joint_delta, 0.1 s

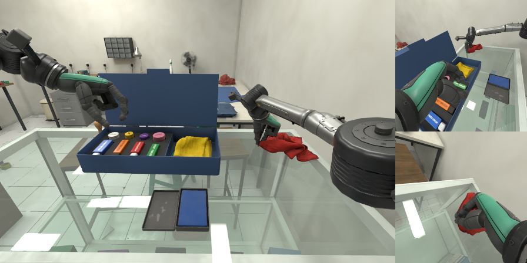R joints 99 10 -106 28 -110 75 -102, 726 -241 16, 3 2 -100, 59 -81 1, 0, tips 15 37 126, 23 47 124, 6 49 126, -10 40 63, -21 39 57. L joints 106 57 -84 75 136 -75 -18, 530 204 192, -27 -44 -86, -69 71 -15, 26, tips 15 -26 124, 24 -67 125, 7 -67 125, -10 -40 66, -21 -39 59. Torso joints 288. Base. Head 0 23. Camera 129 0 366, 89 0 -46, 0 -100 0

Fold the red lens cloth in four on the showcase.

R497498500495501498498500t501516495i500498499m500494497r500500497l500500498 L500499500498500500500499t500500500i500500500m500500500r500500500l500500500 B500500500
